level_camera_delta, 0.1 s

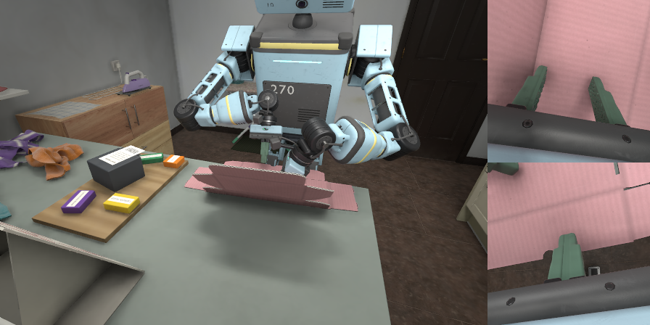R 71 427 775, -8 89 -46, -97 3 24, 0. L 94 437 616, -47 88 10, 23 1 97, 55. Base. Camera 1305, 0 49 87, 100 1 0

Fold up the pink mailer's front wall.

R511503529517497493500 L501519501500500499499 B500500500
